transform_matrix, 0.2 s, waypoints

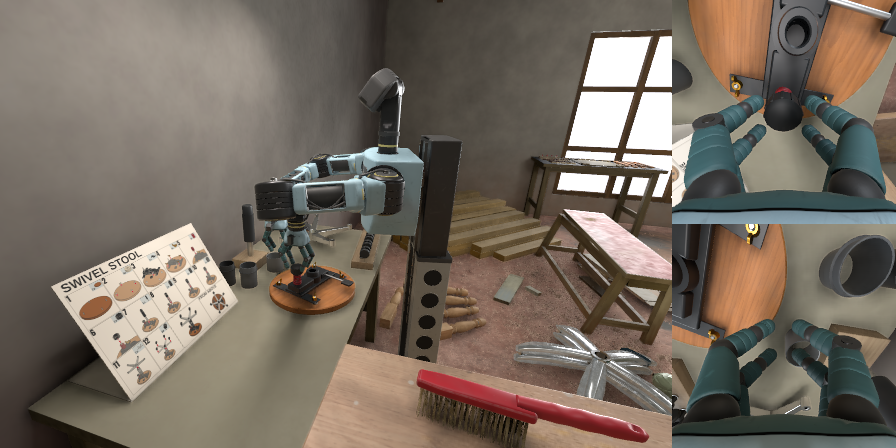R 452 -119 140, 0 0 -100, 100 -5 0, 16, tips 19 -17 131, 19 16 131, -19 17 131, -19 -16 131. L 342 36 146, 0 0 -100, -94 33 0, 42, tips 19 29 131, 19 -29 131, -19 -29 131, -19 29 131. Base. Camera 139 1064 670, 6 -94 -34, -100 -7 2
right matrix: 0.054 0.999 -0.001 0.452 0.999 -0.054 0.001 -0.119 0.001 -0.001 -1.000 0.140; gripper: 0.016; thumb: 0.019 -0.017 0.131; index: 0.019 0.016 0.131; middle: -0.019 0.017 0.131; ring: -0.019 -0.016 0.131
left matrix: -0.335 -0.942 0.000 0.342 -0.942 0.335 -0.001 0.036 0.001 0.000 -1.000 0.146; gripper: 0.042; thumb: 0.019 0.029 0.131; index: 0.019 -0.029 0.131; middle: -0.019 -0.029 0.131; ring: -0.019 0.029 0.131
base: 0.000 0.000 0.000

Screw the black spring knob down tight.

right matrix: 0.065 0.998 -0.002 0.451 0.998 -0.065 -0.002 -0.119 -0.002 -0.002 -1.000 0.140; thumb: 0.019 -0.016 0.130; middle: -0.019 0.018 0.132; ring: -0.019 -0.017 0.131
left matrix: 0.325 -0.946 -0.001 0.341 -0.946 -0.325 0.000 0.036 0.000 0.001 -1.000 0.148; thumb: 0.019 0.029 0.132; middle: -0.019 -0.028 0.131
